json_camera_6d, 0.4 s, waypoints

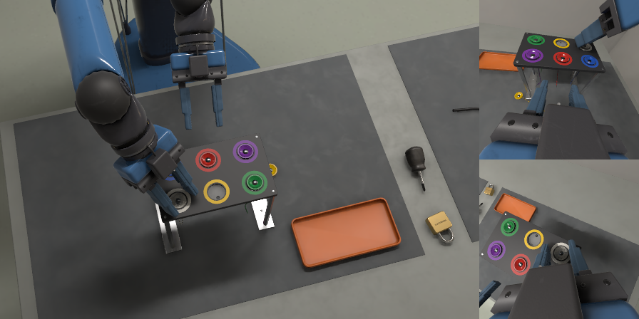R -99 63 980, 42 68 60, -64 70 -33, 38. L -65 -69 1072, 9 99 9, -99 10 -8, 44. Camera 1128, 3 -40 -91
{"right": {"position": [-0.099, 0.063, 0.980], "rotation": [0.644, 0.244, -0.725, -0.637, 0.696, -0.332], "gripper": 0.038}, "left": {"position": [-0.065, -0.069, 1.072], "rotation": [0.090, 0.086, -0.992, -0.992, 0.100, -0.081], "gripper": 0.044}}

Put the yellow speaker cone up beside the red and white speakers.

{"right": {"position": [-0.093, 0.050, 0.971], "rotation": [0.577, 0.224, -0.786, -0.682, 0.660, -0.313], "gripper": 0.042}, "left": {"position": [-0.025, -0.068, 1.095], "rotation": [-0.045, 0.186, -0.982, -0.992, -0.126, 0.021], "gripper": 0.045}}
